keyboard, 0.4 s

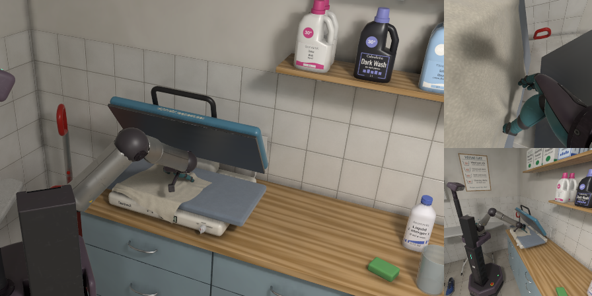R -113 1030 1771, 34 72 60, -86 -3 52, 96, tips 16 -9 122, 21 103 124, 4 106 125, -12 107 121, -28 104 102. Camera 1134, 2 45 89, 100 -5 0

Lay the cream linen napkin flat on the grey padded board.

> x14 thumb -1 0 0 index 0 -5 1
